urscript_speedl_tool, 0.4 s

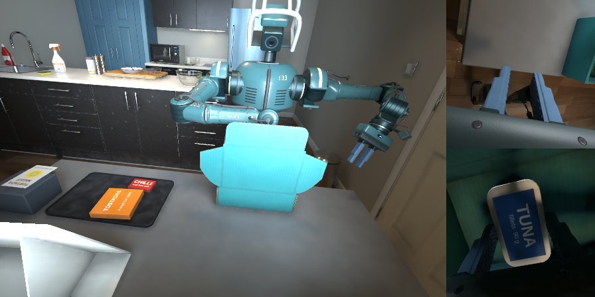R 146 410 582, -4 98 -20, -100 -3 8, 59. L 479 343 616, -44 87 -23, -90 -44 9, 26. Base. Camera 477, 2 46 89, 100 -5 0

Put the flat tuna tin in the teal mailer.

speedl(in_tool([-0.019, -0.003, 0.087, 0.00, 0.00, 0.00]), a=5) # right
rq_move(137) # right
speedl(in_tool([0.000, 0.000, 0.000, 0.00, 0.00, 0.00]), a=5) # left
rq_move(194) # left
set_base([0.000, 0.000, 0.000])
